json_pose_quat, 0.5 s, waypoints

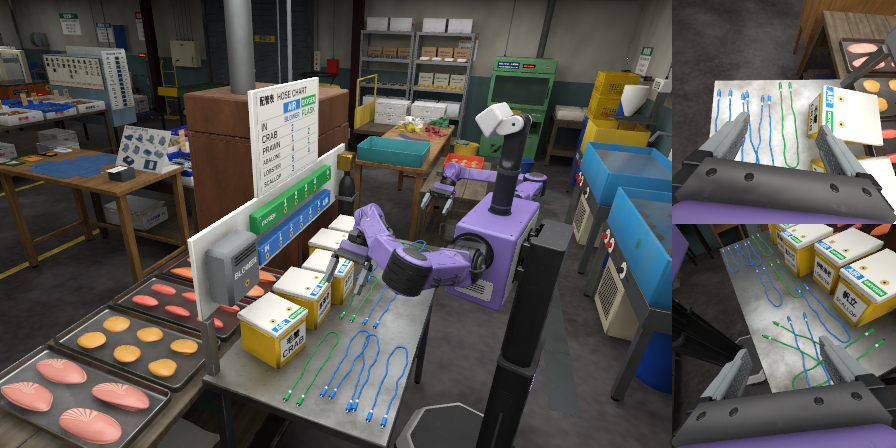R 392 -366 231, 7 76 -64, 100 -9 0, 94. L 349 413 269, 0 64 -77, 100 0 0, 94. Base. Camera -188 1245 929, 51 -75 -43, -82 -57 3
{"right": {"position": [0.392, -0.366, 0.231], "rotation": [0.285, -0.668, -0.613, -0.311], "gripper": 0.094}, "left": {"position": [0.349, 0.413, 0.269], "rotation": [0.240, -0.664, -0.666, -0.240], "gripper": 0.094}, "base": [0.000, 0.000, 0.000]}

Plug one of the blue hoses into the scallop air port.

{"right": {"position": [0.391, -0.367, 0.231], "rotation": [0.284, -0.668, -0.613, -0.312]}, "left": {"position": [0.349, 0.412, 0.269], "rotation": [0.241, -0.664, -0.666, -0.240]}, "base": [0.000, 0.000, 0.193]}
